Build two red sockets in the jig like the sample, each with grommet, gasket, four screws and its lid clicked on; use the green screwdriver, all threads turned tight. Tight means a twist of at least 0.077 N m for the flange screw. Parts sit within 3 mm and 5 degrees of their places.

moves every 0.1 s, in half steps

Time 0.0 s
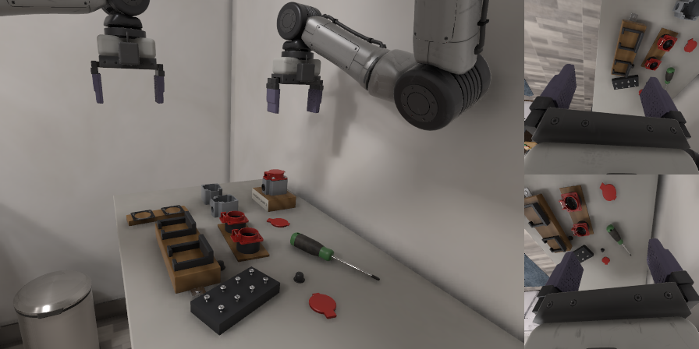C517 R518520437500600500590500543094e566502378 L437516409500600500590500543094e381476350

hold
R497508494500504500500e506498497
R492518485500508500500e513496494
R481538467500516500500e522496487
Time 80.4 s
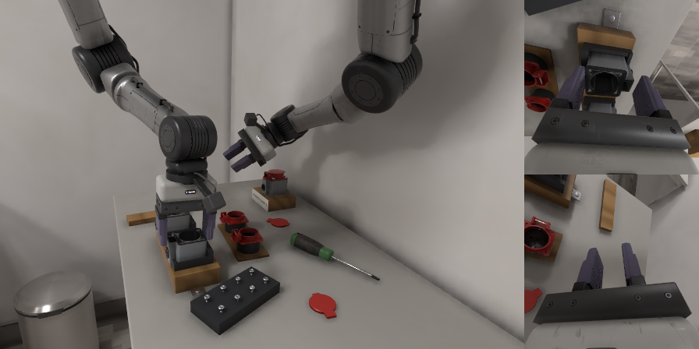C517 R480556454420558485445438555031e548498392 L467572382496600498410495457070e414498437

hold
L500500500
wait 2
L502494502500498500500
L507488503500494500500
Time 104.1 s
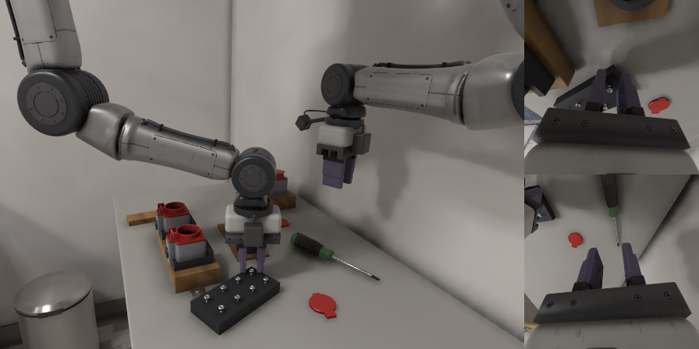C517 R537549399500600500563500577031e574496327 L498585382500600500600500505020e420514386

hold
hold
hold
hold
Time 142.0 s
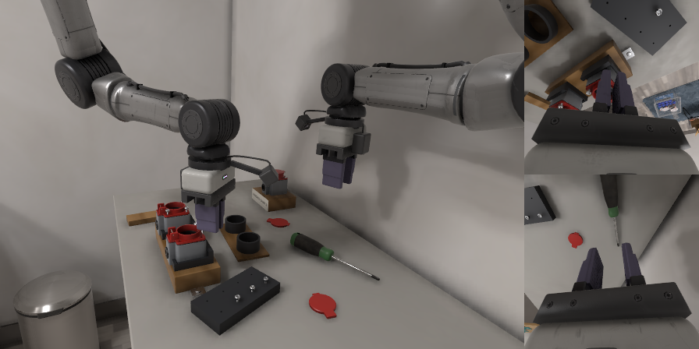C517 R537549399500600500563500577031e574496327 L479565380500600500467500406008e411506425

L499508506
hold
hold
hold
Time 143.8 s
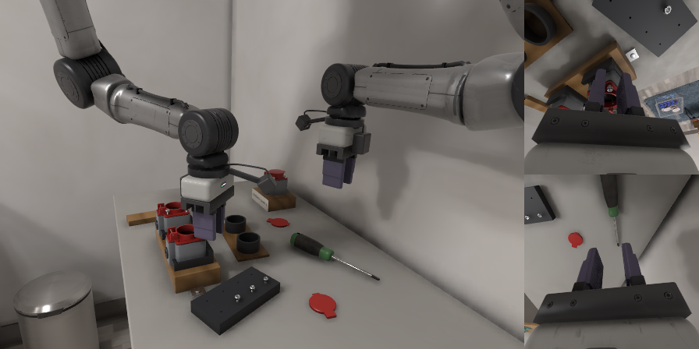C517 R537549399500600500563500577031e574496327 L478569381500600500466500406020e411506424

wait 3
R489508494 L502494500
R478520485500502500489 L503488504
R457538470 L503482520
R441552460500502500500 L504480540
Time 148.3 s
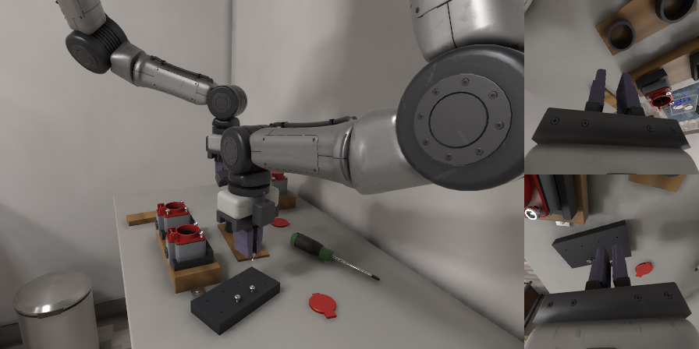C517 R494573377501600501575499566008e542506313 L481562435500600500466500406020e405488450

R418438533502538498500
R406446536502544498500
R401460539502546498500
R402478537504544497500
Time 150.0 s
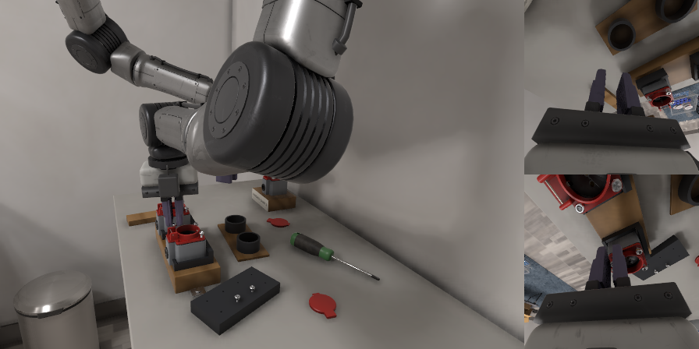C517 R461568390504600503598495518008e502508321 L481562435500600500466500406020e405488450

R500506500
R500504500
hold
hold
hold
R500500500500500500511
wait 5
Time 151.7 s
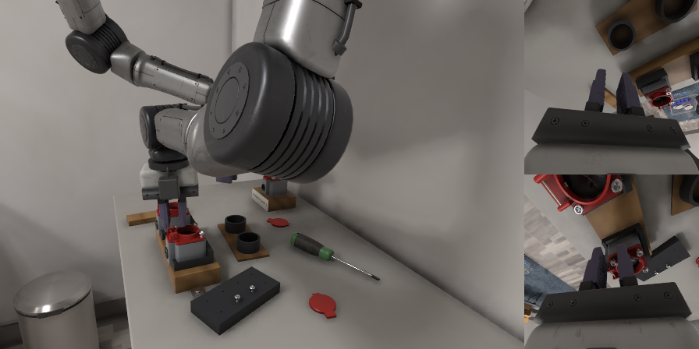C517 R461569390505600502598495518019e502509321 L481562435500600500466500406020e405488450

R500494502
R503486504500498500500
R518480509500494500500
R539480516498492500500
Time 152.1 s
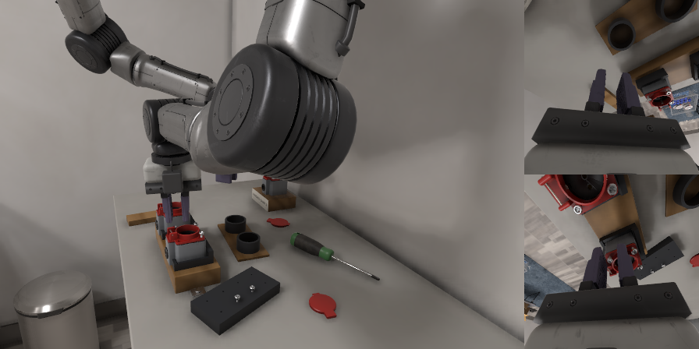C517 R462566391504600502598495520019e503509321 L480562435500600500466500406020e405488450

R566482524498486500500
R587486529498480500500
R606492532498476500500
R615496535498474502500
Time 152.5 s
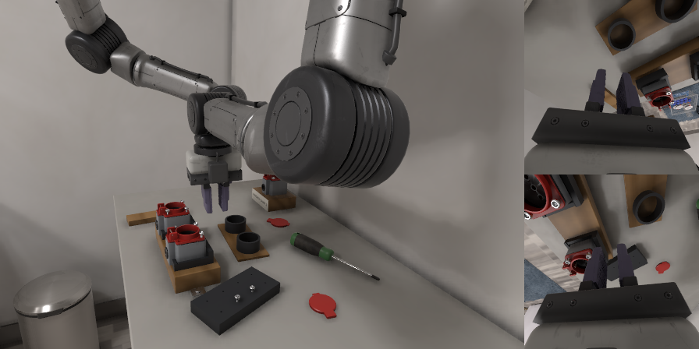C517 R479563397504600502594496533019e515511324 L481562435500600500466500406020e405488450

R617498537498474502500e599508525
R617498537498474502500 L500502498500498500500
R615496537498474500500 L504504485500488500500
R615496535498474500500 L509510466500476500500
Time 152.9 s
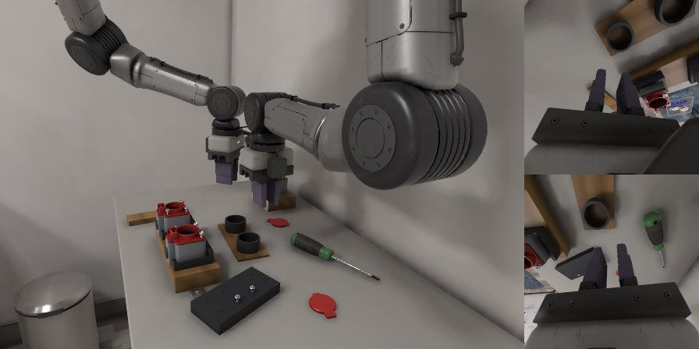C517 R506563406502600501585498552019e535512329 L481562433500600500472500404020e405489449

R617496535498474502500 L519518436500456500500
R616496533500474502500 L525526413500436500500
R606496531500476502500 L530532392500420500500
R591498527498480500500 L531534382500414500500e527564397
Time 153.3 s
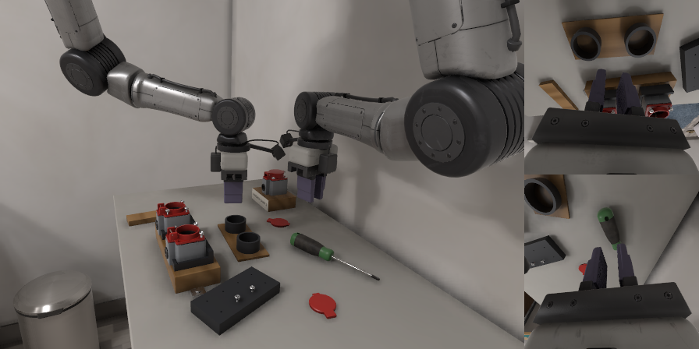C517 R529562413500600500574500567019e553508335 L487568414500600500520500402020e409500436

R566498520498486500500 L532534380500410500500e530558388
R543500514500490500500 L533534382500410500500e530552380
R519500505 L532534380500410500500e529544372
L530534380500412500500e531534368
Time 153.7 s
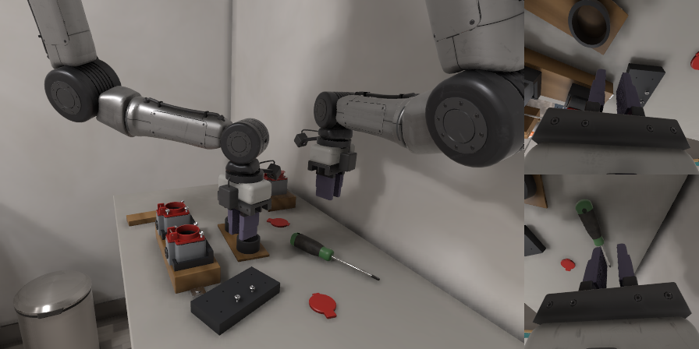C517 R537562415500600500570500571019e560506337 L494575389500600500575500434020e415511411

L530532388500418500500e530522376
L526530403500428500500e528512391
L520522430502446500500e523506422
L512514456502466500500
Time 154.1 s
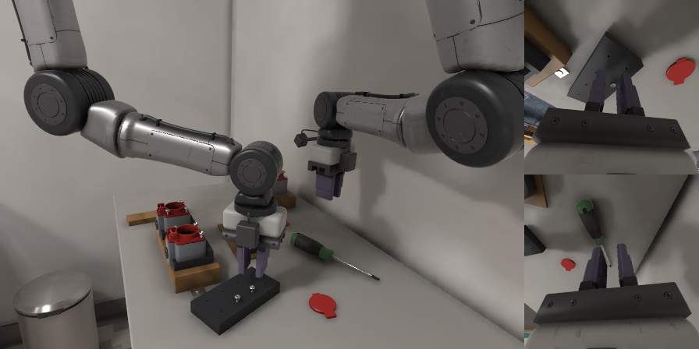C517 R537562415500600500570500571019e560506337 L499581371500600500597500475020e421514388

R500500502 L505508481500484500500
hold
hold
hold
L500510502
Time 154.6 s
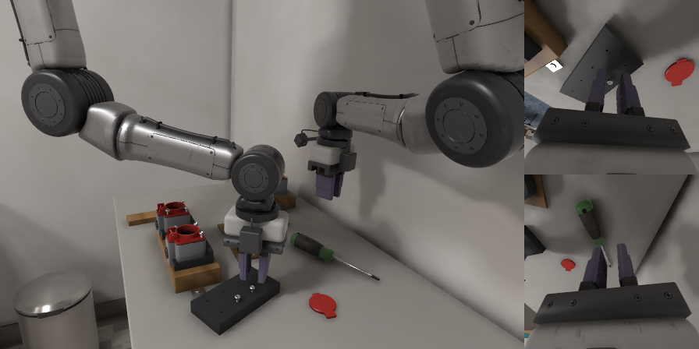C517 R537562415500600500570500571019e560506337 L499581369500600500598500479020e422514385

L500520502
L500520502
L502514500
hold
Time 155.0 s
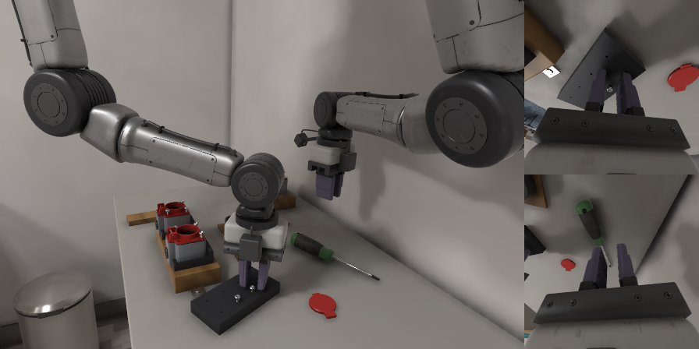C517 R537562415500600500570500571019e560506337 L499585370499600500598500479020e423514385

hold
hold
L498500500500500500481
hold
hold
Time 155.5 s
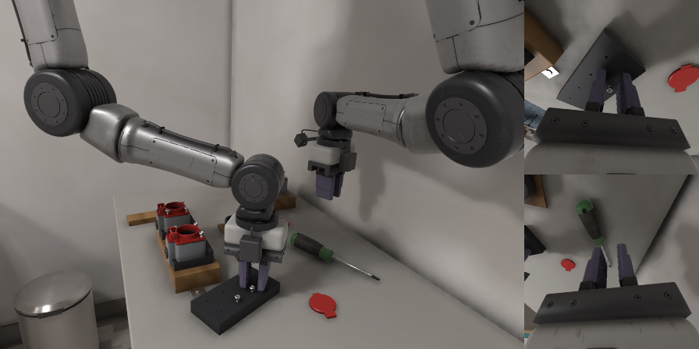C517 R537562415500600500570500571019e560506337 L499585370500600500598500479020e423514385

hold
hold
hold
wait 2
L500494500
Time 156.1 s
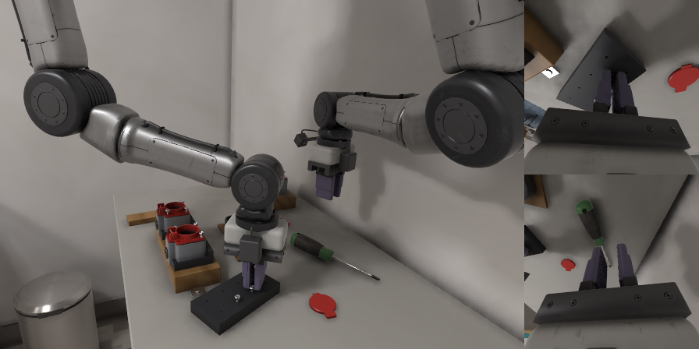C517 R537562415500600500570500571019e560506337 L499585370500600500598500479008e423514385

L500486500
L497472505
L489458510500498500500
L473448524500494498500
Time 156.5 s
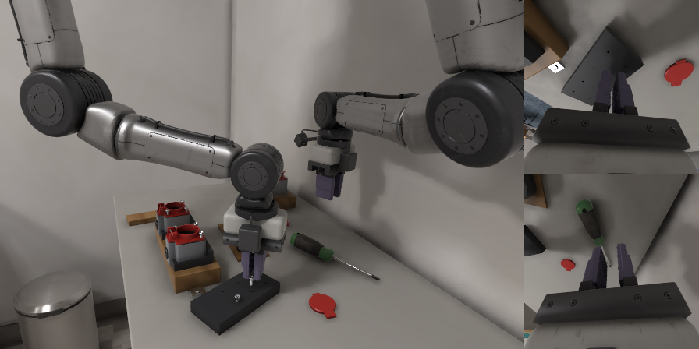C517 R537562415500600500570500571019e560506337 L498580371500600500598500479008e420514386

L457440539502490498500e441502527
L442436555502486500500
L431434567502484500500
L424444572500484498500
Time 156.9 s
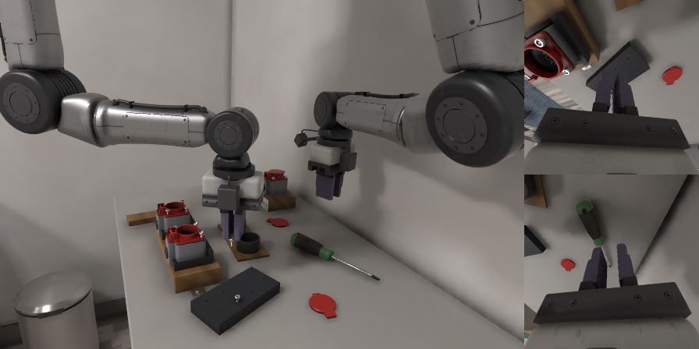C517 R537562415500600500570500571019e560506337 L489568379501600501599499487008e406514391

L418456575500482498500e411486538
L415472580502480498500e409480540
L412486584502480498500
L410496584500480498500
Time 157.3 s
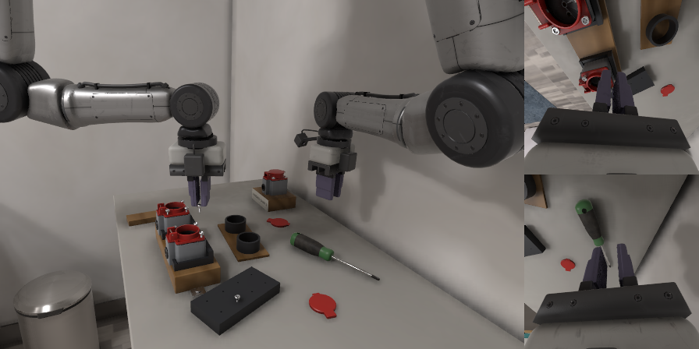C517 R537562415500600500570500571019e560506337 L470560397503600501600497501008e387510399

L410500584500480498500
L419506577502482498500e421462528
L429512567502484498500e435464526
L449520548502488500500
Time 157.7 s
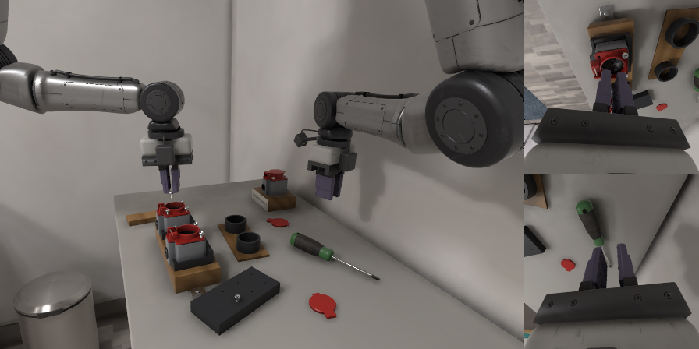C517 R537562415500600500570500571019e560506337 L452561413505600502599495515008e370502404

L466528531500492500500
L486528512
L495522505
hold
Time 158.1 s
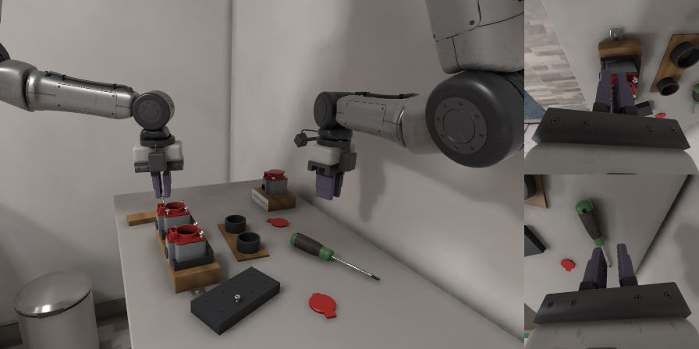C517 R537562415500600500570500571019e560506337 L448566417505600502598495518008e367501405

hold
hold
L502504500
L502508500
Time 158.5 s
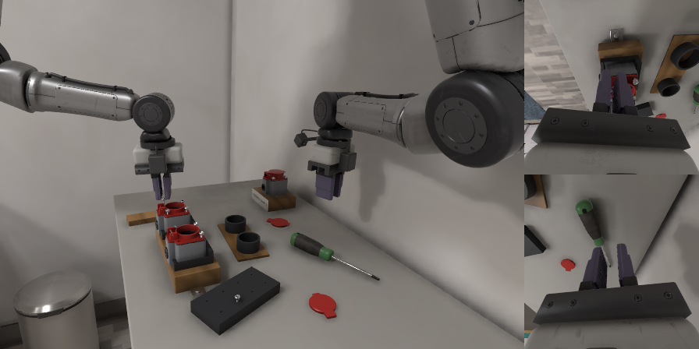C517 R537562415500600500570500571019e560506337 L448567417505600502598495518008e367501405

L502510500
L500508500
L500506500
L500506500
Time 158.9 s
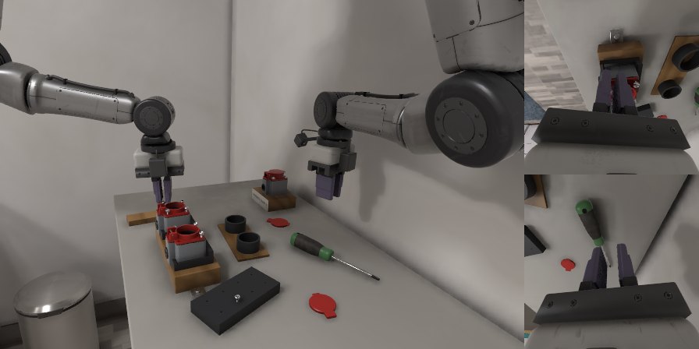C517 R537562415500600500570500571019e560506337 L448568417505600502598495518008e368501404

hold
hold
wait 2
L500500500500500500512
hold
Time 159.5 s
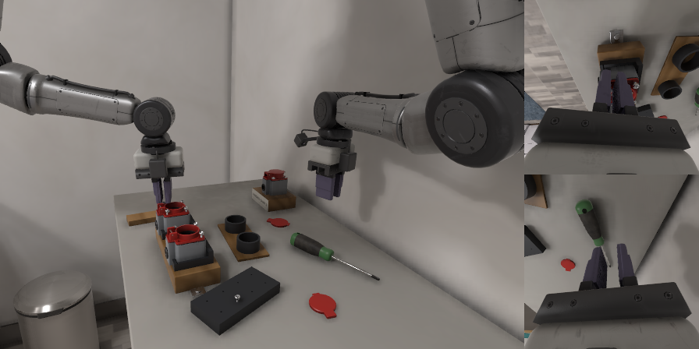C517 R537562415500600500570500571019e560506337 L448569417505600502598495518008e368501404

hold
hold
hold
hold
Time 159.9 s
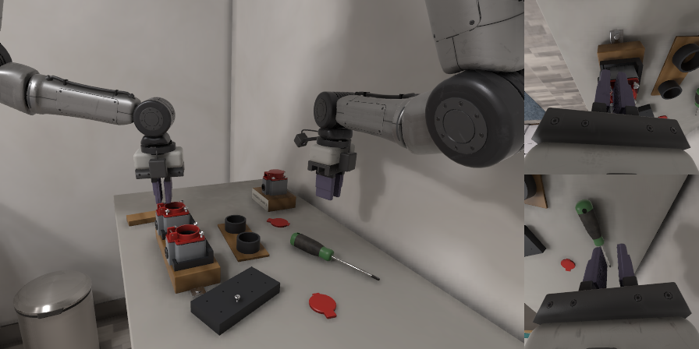C517 R537562415500600500570500571019e560506337 L448569417505600502598495518014e368501404

hold
hold
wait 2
R490504489500488500500 L500494502500498500500
R480508475500474500500 L501486506500496500500
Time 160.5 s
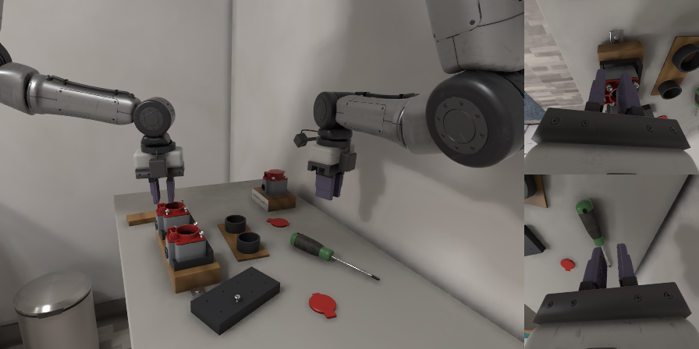C517 R537562415500600500568500573019e560506337 L448568417505600502598495519020e368501404

R465516453500452500500 L509480519498488500500
R452522435500432500500 L517478534498478502500
R439526420500416500500 L533478558498460502500
R432528411498410500500 L544482574497446505500e557522516
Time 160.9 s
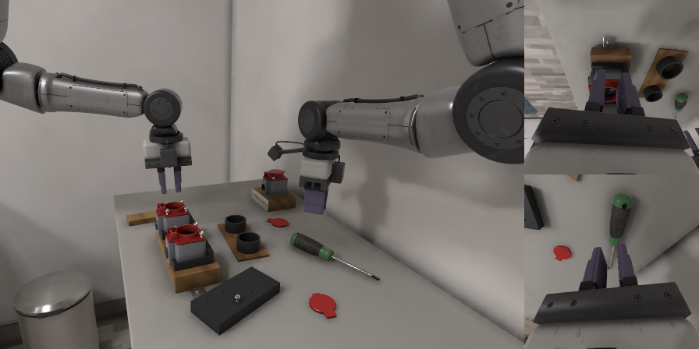C517 R527566402500600500529500596019e565503332 L452564424503600502594496535020e372503405

R430530410498406500500 L546486580497442505500e568522520
R430528411500406502500 L544490574496444503500e565520516
R430528410500406502500 L533494556498458502500
R429530408500406500500 L522496535500472502500
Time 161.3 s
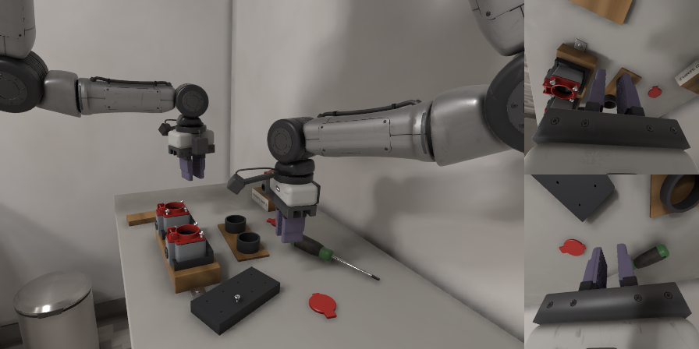C517 R512572383500600500462500592019e568500329 L460562439501600500574500567020e385507409

R429530408500406500500 L511498517
R430530410498406500500 L503500506500496500500
R435526417498414500500
R443524430500424500500
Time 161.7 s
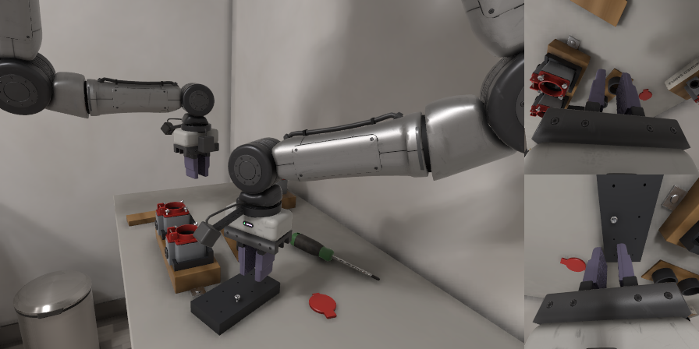C517 R498578364500600500413500549019e566502330 L462562442500600500570500572020e387508409

R460520447500446500500
R475514467500466500500
R490506485498484500500
L500500500
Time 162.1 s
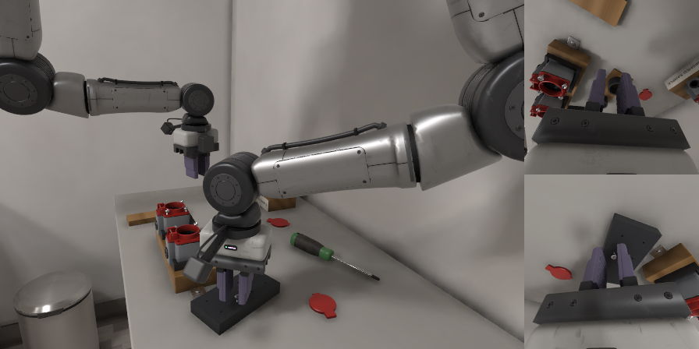C517 R492581356501600500402501521019e563504331 L462562442500600500570500572020e387508409

hold
hold
hold
R500510500
R500520500
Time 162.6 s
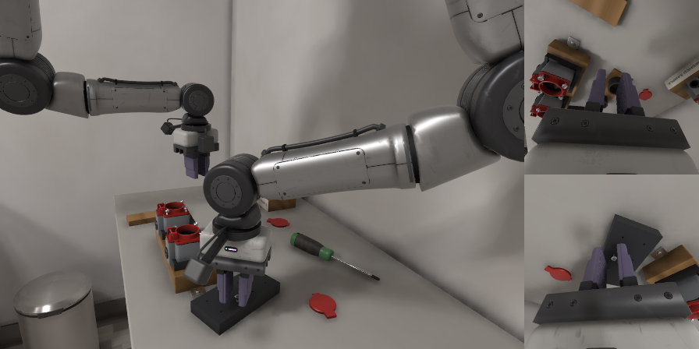C517 R492583356501600500402501521019e563504331 L462562442500600500570500571020e387508409

R498520500
R498514500
R500508500
hold
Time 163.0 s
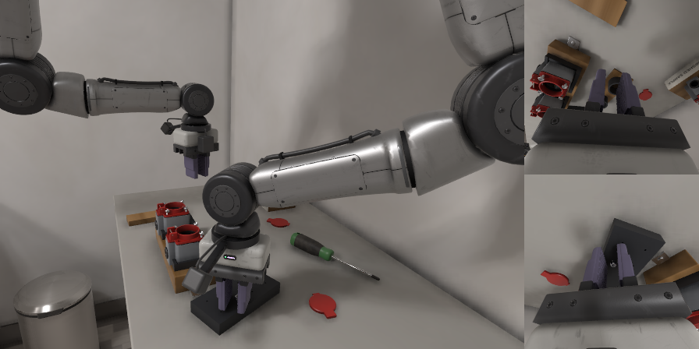C517 R492585356500600500402501522019e561504332 L462562442500600500570500571020e387508409

hold
R500500500500500502481
hold
hold
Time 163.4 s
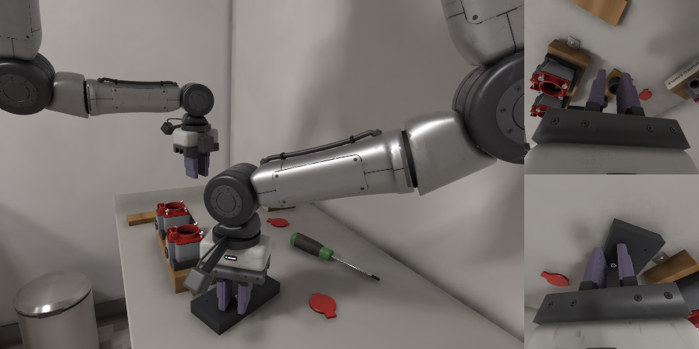C517 R492586356500600500402500522019e562504332 L462562442500600500570500571020e387508409

hold
hold
hold
hold
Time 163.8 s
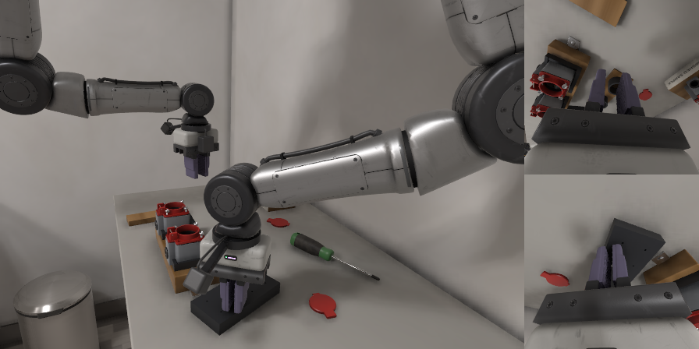C517 R492585356500600500402500522008e562504332 L462562442500600500570500571020e387508409

hold
R500494500
R500486500
R496476503500496498500
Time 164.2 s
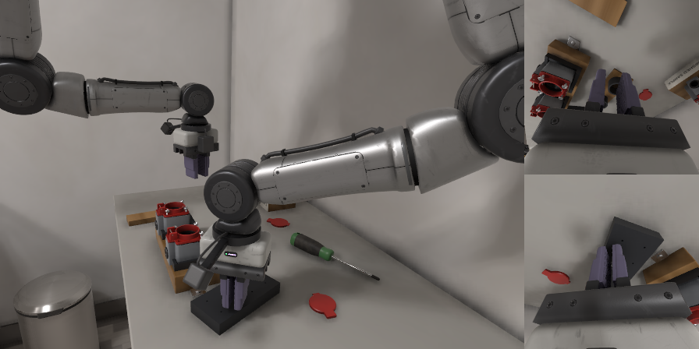C517 R492583356500600500402500521008e562504331 L462562442500600500570500571020e387508409

R491466507502490498500e500500500
R477456520502474500500
R462450530500458498500
R444446545499440496500
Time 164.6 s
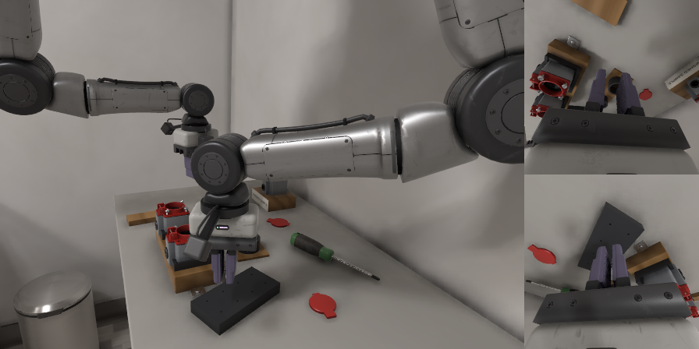C517 R488575359501600500400501504008e561505335 L462562441500600500570500571020e387508409

R431446555501426496500
R428454557499422496500
R433464555499428496500
R448480542499442496500
